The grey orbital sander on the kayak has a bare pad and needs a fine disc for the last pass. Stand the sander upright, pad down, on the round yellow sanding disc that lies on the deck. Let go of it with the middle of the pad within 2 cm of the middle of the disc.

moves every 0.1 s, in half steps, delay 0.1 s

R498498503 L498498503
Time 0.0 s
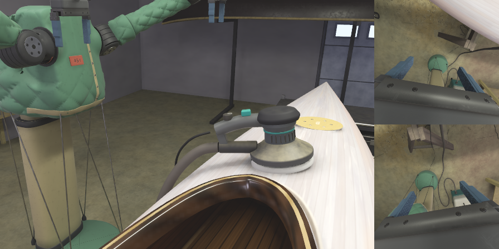C519 R415524508500600500460500408110e294445477 L531509603500600500460500408110e505474726

R497502493499500497500
R497510476498500492500
R495522455496498485500
R493532437496498481500e462566464
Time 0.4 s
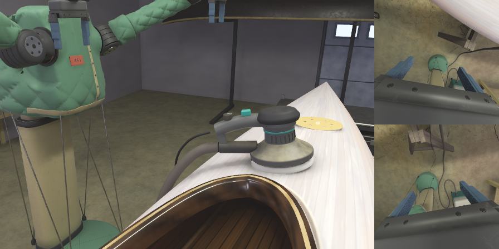C519 R415526504505600499460501408110e290451473 L531509604500600500460500409110e505474726

R492538419495498475500e450586460
R497544406493498471500e444600461
R504546399493498468500e448600466
R517544398492498470500e462582474
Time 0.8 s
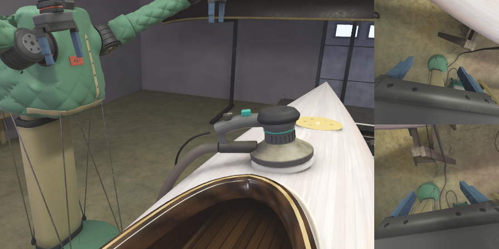C519 R415535487522597497462506408110e280466468 L531509603500600500460500409110e505474726

R534536402490498472500e485564473
R552530407490498472500e509556465
R568522416491496474500e535554453
R582514423492496480500
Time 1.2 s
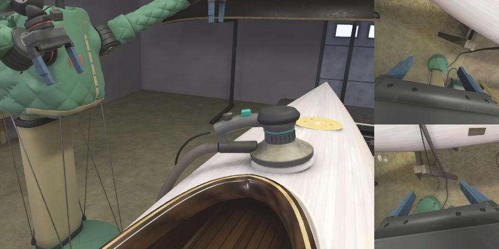C519 R423542466542590493466509407110e274482463 L531509604500600500460500408110e505475726

R577506444493498485500
R563500466494500491500 L498496503
R550492481495500494500 L497496505
R543490486496498495500e556572451
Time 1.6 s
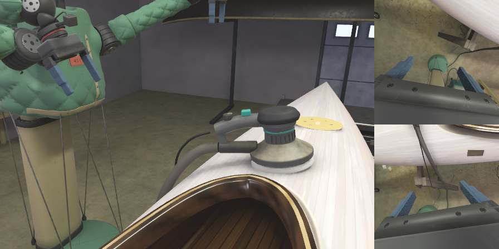C519 R439545455550586491468508406110e284493452 L531509603500600500460500409110e505474726

R543490486e555562455
R542492488498500496500e553510473
R540492491e547446496 L499498502
R539490496498498499500e546412507
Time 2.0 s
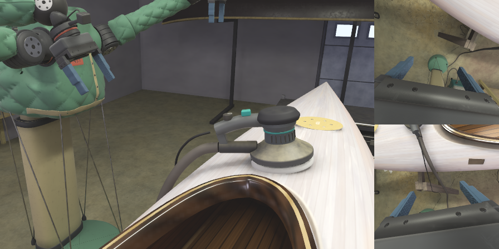C519 R448543452552585490469508405110e293501445 L531509603500600500460500409110e505475726

R540490498498498499500e550406512
R540488498497498498500e556408514
R552486495e574414512 L498498503
R571482493498498499500e592420508
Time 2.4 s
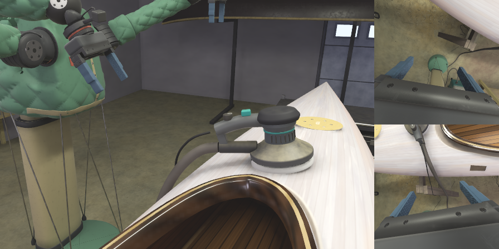C519 R458542451552585489470506405110e301484448 L531509604500600500460500408110e504474726

R585482493497498501500
R598478492497498501500
R604476494497498501500
R608474495496496499500
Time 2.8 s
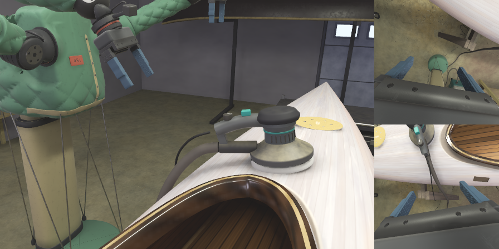C519 R477538449552585489471505404110e320468450 L531509603500600500460500409110e505474726

R610472496496496499500
R611472494496498499500
R611474491496498499500
R609478490496498499500e630498512
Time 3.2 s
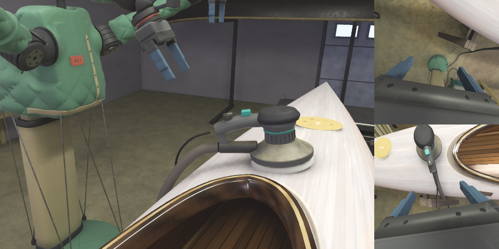C519 R500534447551585487473502404110e344459453 L531509604500600500460500408110e504474726

R610484488496498499500e625526499
R608496487496498499500e624544493
R604510487e622548496
R591526488498498499500e611558494
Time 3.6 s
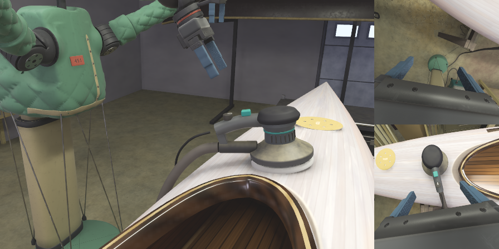C519 R524533444551585486475499403110e367461454 L531509603500600500460500408110e504474726

R574538488e597554497
R551542489e579542501
R537538492e567532505
R522530493e553528505
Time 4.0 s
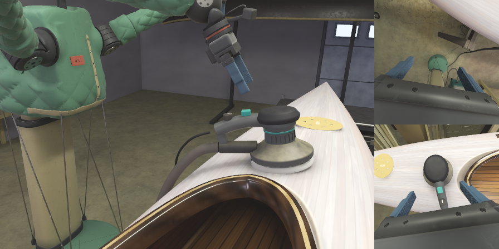C519 R539542442551585487476499403110e383469454 L531509603500600500460500409110e504474726

R511518498498500499500e541522504
R504508501e532520503
hold
hold
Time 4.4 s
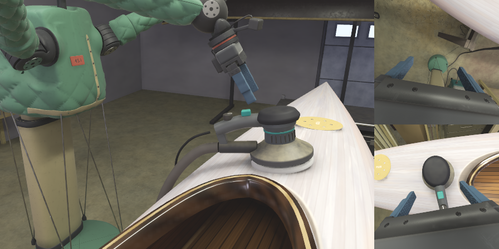C519 R542546441551585486476499403110e388472454 L531509604500600500460500408110e504474726

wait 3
R496494502
R493492503
hold
hold
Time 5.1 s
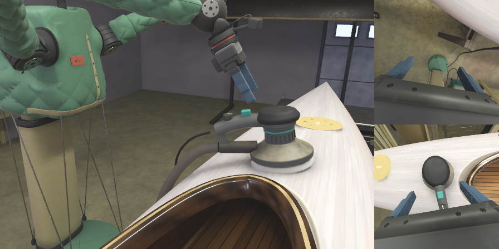C519 R541545441551585486476499403110e387472454 L531509603500600500460500409110e504474726

hold
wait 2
R493492500
R485486494498500499500
R474480489497502501500
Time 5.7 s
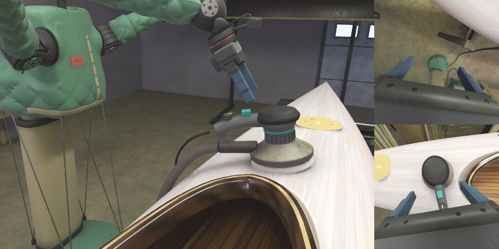C519 R541545441551585486476499403110e387472454 L531509603500600500460500409110e504474726

R466476486497502501500
R459470482497502501500
R451468476496502499500
R445464474496502499500
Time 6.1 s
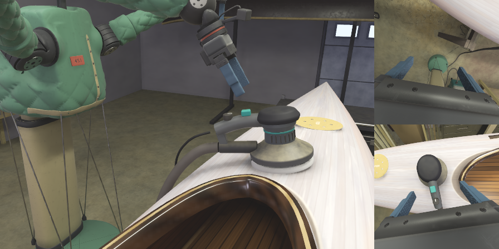C519 R533540437551584484474497403110e380470452 L531509604500600500460500409110e504474726

R438462474496504499500
R432460472496504499500
R425460475496504499500
R421462477
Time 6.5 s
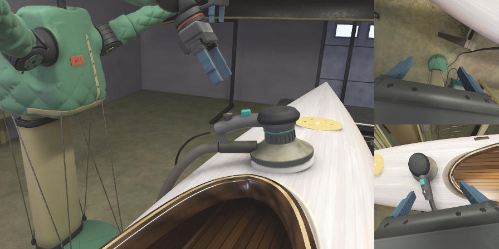C519 R521533430551583480472494404110e367468450 L531509603500600500460500408110e504474726

R417464476496504499500
R414466480
R415468485497504498500
R415470490
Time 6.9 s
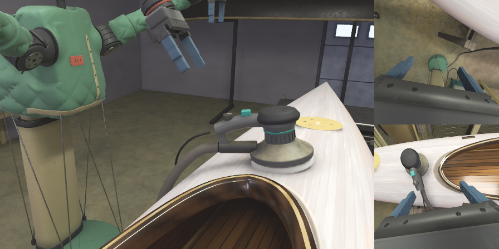C519 R504526425552582477470492405110e350468448 L531509603500600500460500409110e504474726

R415474493498502499500
R419478498498502499500
R422484504498502499500
R427486508498500496500e442524496
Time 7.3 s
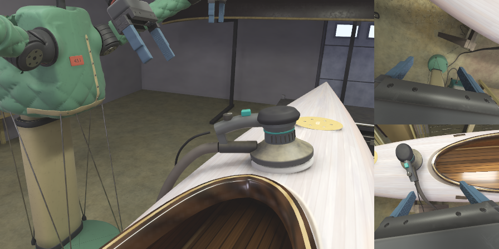C519 R486522424553581475468491406110e332473446 L531509603500600500460500408110e504474726

R432490511
R437492517499498497500
R442494521499498497500
R448498522499498497500
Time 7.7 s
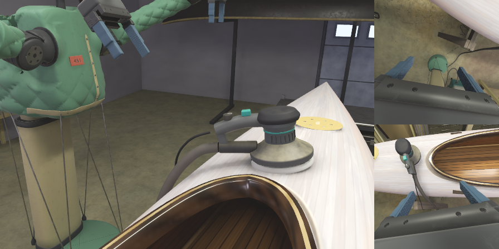C519 R471521426556579474469491405110e313484444 L531509603500600500460500408110e505474726

R454498524501498496500e466532496
R460500526499498494500
R465498527498498496500
R469500527499496497500
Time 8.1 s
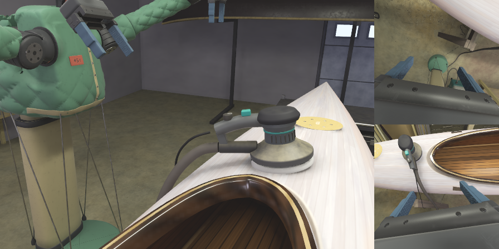C519 R463521430559577475470492405110e306492443 L531509603500600500460500409110e505474726

R475498526499496497500
R479498524499498497500e491516499
R482500522499498497500e494506501
R486498520e497502501
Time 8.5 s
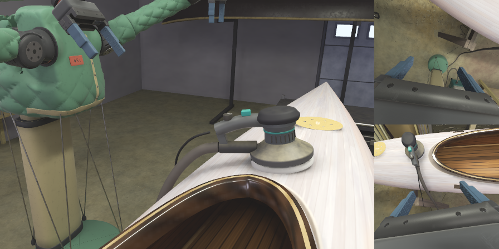C519 R459522434561576476472492404110e301501442 L531509603500600500460500409110e505474726

R489498516499498497500
R491498513
hold
hold
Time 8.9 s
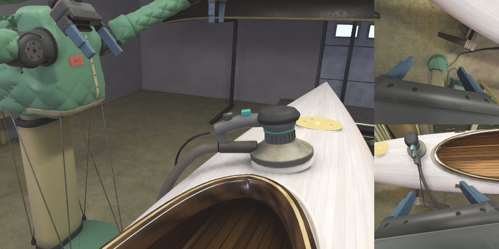C519 R457522437562575476473492404110e299506442 L531509603500600500460500409110e505475726

hold
hold
hold
R497496505
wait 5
R496496502
R494498501e505478503
R493498500e505480503
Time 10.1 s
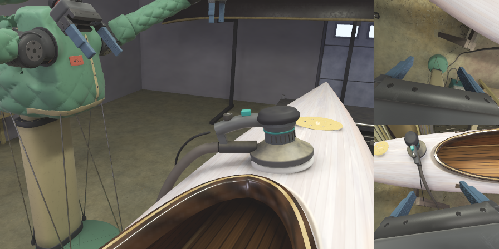C519 R457522437562575476473492404110e299506442 L531509603500600500460500409110e505475726

R492498497501502498500e503486502
R492500494e503488502
R490500493e503488502
R489500495500502500500e503486502
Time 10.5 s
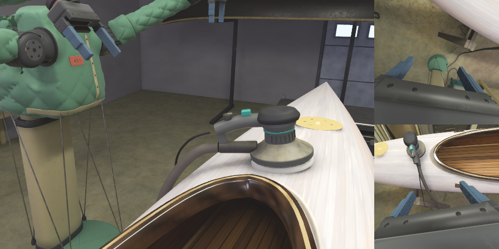C519 R456522436562574476472493404110e297507442 L531509603500600500460500408110e505475726

R488502492503504499500e501486503
R488502492e501488503
R487502491e501490503
R487502491501504498500e499494502
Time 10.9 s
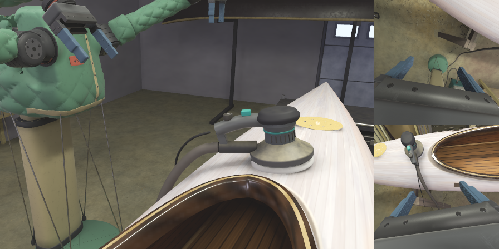C519 R454523434562575476470495405110e296509442 L531509603500600500460500409110e505475726

R486504488e501490503
R486508488503504499500e499494502
R485506487503504499500e499496502
R484508489503504499500e496496502
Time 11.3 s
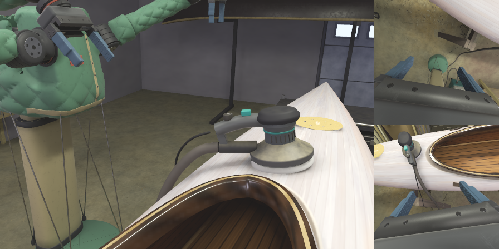C519 R452525431562575476468496405110e295512442 L531509603500600500460500409110e505475726

R485508490503504499500e495488504
R485510490503504499500e495488504
R485510490504504498500e495492504
R488510489
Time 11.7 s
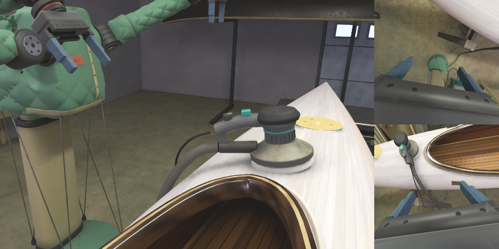C519 R451527428562575476466498406110e293515442 L531509603500600500460500409110e505475726

R487512491503502499500
R488516492503502499500e506524495
R490514493504504498500e511538491
R495516494506502499500e516548487
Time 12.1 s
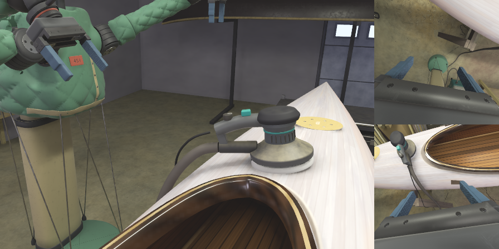C519 R449530425562575477464501407110e291515443 L531509603500600500460500409110e505475726

R498514496506502499500e520554485
R499518497e524564483
R501514498503502499500e527566482
R504514501503500499500e530562482
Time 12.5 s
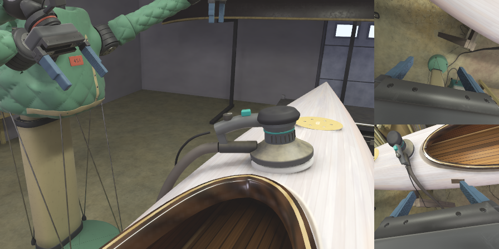C519 R449534423562575478462505408110e291519442 L531509603500600500460500409110e505475726

R506514502503500499500e531560483
R509512504504500498500e531556483
R511512505
R513512506503498499500
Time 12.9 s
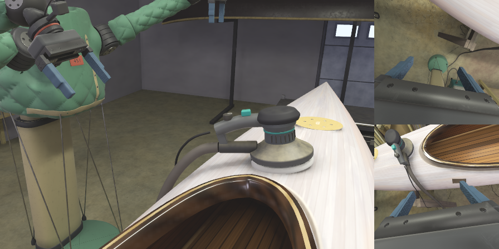C519 R451538422563575480462508408110e293525441 L531509603500600500460500409110e505475726

R514512507e537552485
R516512509503498499500e537544485 Le506498487
R518510510e537540485
R521508512503498499500e542540485 Le505502486
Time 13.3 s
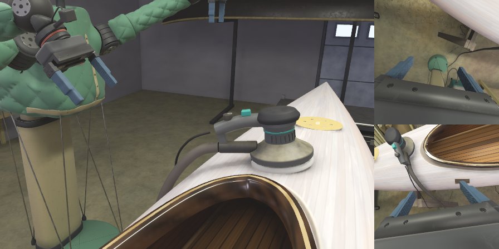C519 R455541423563576482463509408110e297530439 L531509603500600500460500409110e505474726

R524506514e546534483
R524504514502498501500e545528485
R526504515502496501500e545522485
R524502514e541516487
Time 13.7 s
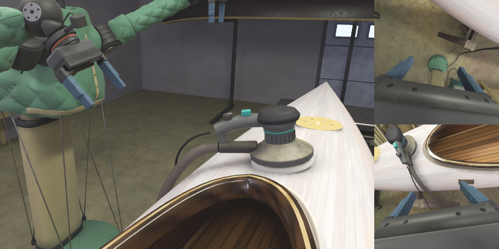C519 R460543425563576485464511407110e303535437 L531509603500600500460500408110e504474726

R526500515500498500500e543516486
R525498517499496502500e541510487
R525498517e542508488
R526496518497496501500e547504489
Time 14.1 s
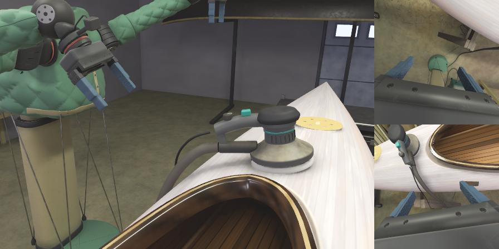C519 R465544428563577486466511407110e309536435 L531509603500600500460500408110e504474726

R526496518e541506490
R525494517497498501500e541500490
R524494519498496503500e541498490
R522492518498496503500e541492490
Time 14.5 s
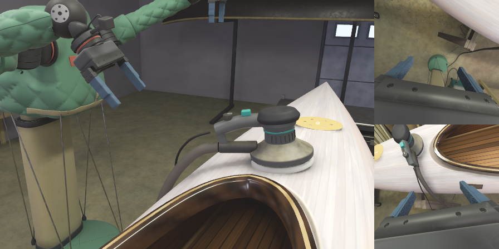C519 R471544431562577486468509406110e315536434 L531509603500600500460500409110e504474726

R523490516496498502500e538492490
R521488515496498502500e538494490
R520490516496496502500e539494493
R519490515e535490495 Le506500487
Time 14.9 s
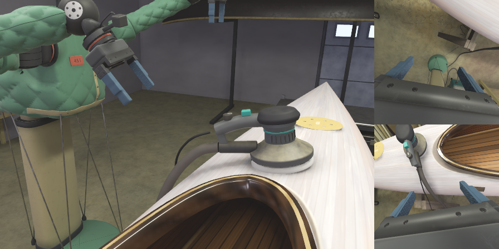C519 R476543434561578486470506405110e321534433 L531509603500600500460500409110e504474726

R517488514496498502500e534486497
R515486513494498501500e537486496
R515486513494498501500e529488496
R514488512496498502500e529488496
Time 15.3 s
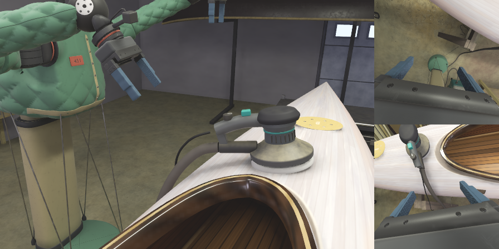C519 R480542436560578485472503404110e325531432 L531509603500600500460500408110e504474726

R514488512496498502500e534486497
R512488511e531488497
R510488510496500502500e528484498
R509486508496500502500e528486498
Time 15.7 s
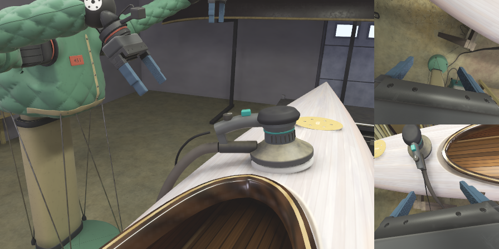C519 R484540438559579484473500404110e329527432 L531509603500600500460500409110e504474726

R506486509494498501500e526490498
R506490509e523490499
R505490506497500501500e523490499
R505490506497500501500e523490499
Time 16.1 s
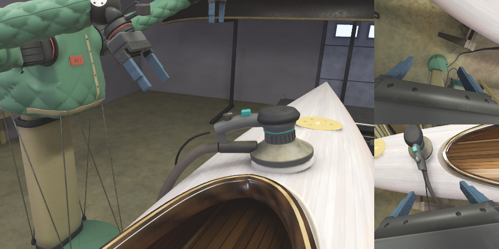C519 R485538439559579482474497404110e331525432 L531509603500600500460500409110e504474726

R504490505e520490499
R503492507497500501500e520490499
R501490506e520492499
R501492506e520494499
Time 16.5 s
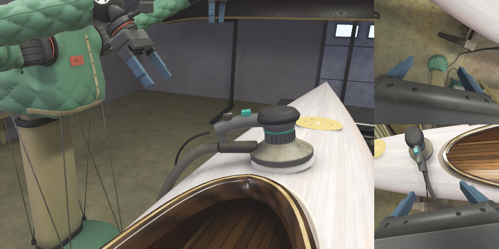C519 R487537439558579480474495404110e332522432 L531509603500600500460500409110e504474726

R501494503499500502500e516496499
hold
hold
R499496504
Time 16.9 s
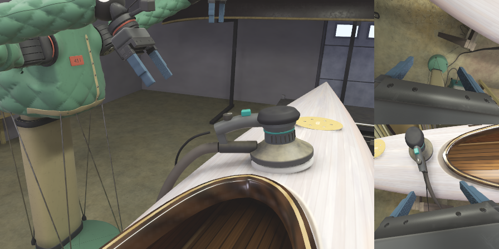C519 R487537439558579480474495404110e333522432 L531509603500600500460500409110e504474726

hold
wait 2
R518494505
R543494505502500501500
R569492509502498504500
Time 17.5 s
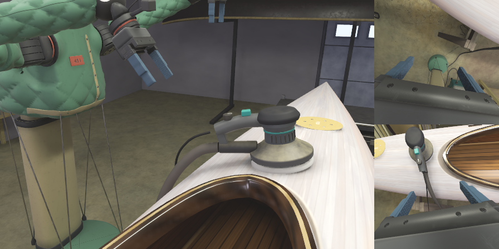C519 R488536439558579480474495404110e335522432 L531509603500600500460500408110e504474726

R584492509502498504500
R598490509504500505500e615480506
R608490509504500505500e627476513
R611492511504500505500e628480518
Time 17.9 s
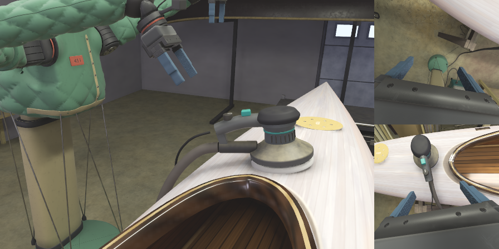C519 R506536440555582483475497403110e352518432 L531509603500600500460500409110e504474726

R608498509502500504500e625486523
R602508507502498504500
R587518501
R567530498502500501500
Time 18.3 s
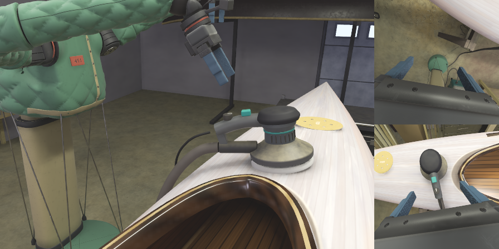C519 R528536442552584485476498403110e375514436 L531509603500600500460500409110e504474726

R548534497
R529530496
R516522499 L496496502
R504510498
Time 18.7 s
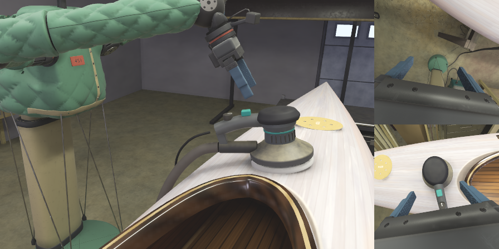C519 R541544441551585486476499403110e386516439 L531509603500600500460500408110e504474726

R499500502
hold
R499496504
hold
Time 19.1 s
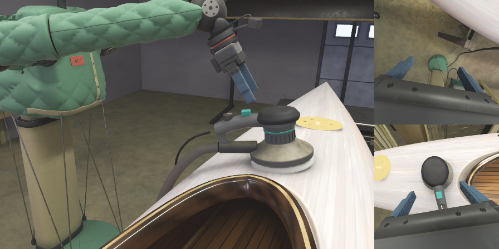C519 R541545440551585486476499403110e387517439 L531509603500600500460500408110e504474726

L499498504
hold
R499496502
hold
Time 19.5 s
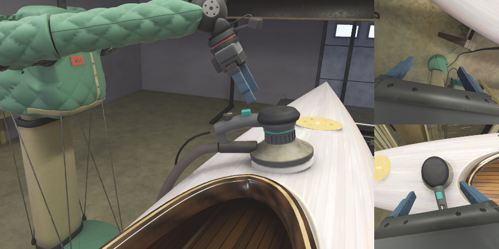C519 R542545440551585486476499403110e387517439 L531509603500600500460500409110e504474726

hold
hold
R505506503
R512518501
R521532498
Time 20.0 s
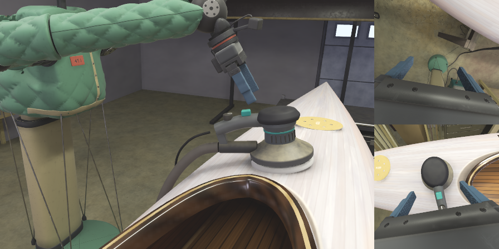C519 R542547440551585486476499403110e388518439 L531509604500600500460500409110e504474726

R527542497 L499498502
R528546495
R525542495
R519534496
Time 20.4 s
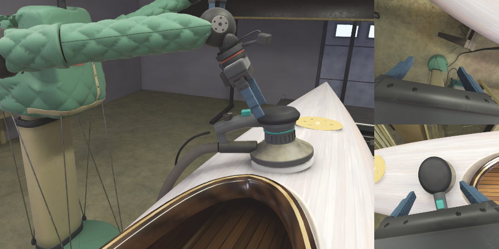C519 R547555439551585486476499403110e392521440 L531509603500600500460500409110e504474726

R516526499
R510514500
R504508501499500502460e533502513
R502502501499500502460
